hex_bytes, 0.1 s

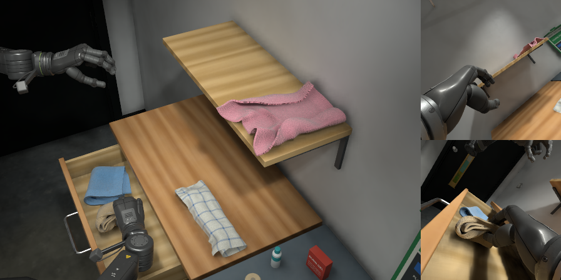R -255 1041 826, -20 78 60, -25 -63 74, 7, tips 18 34 125, 24 56 127, 7 55 126, -10 43 56, -22 42 51. L -279 700 1008, 81 59 1, -59 81 -1, 40, tips 15 -19 124, 24 -75 126, 6 -74 125, -10 -40 66, -21 -39 60. Base. Camera 1771, 0 68 73, 100 1 0

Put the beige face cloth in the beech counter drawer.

7F57C37FB833803803FEE800800800800800800800800800800800800800800800800800800800800800955800800800800800800800800800800800800800800800800800800
